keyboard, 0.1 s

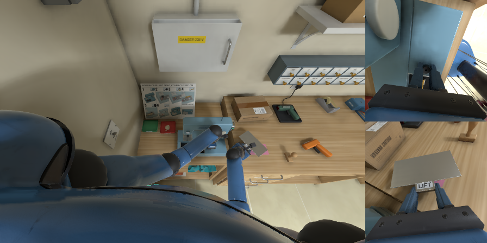R 413 822 314, 64 65 41, 54 0 -84, 44. L 180 863 343, 0 100 0, 1 0 -100, 19. Base. Head 15 57. Camera 1744, 0 84 54, 100 0 0

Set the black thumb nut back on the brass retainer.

R> x10 L> a3 r3 w1 x19
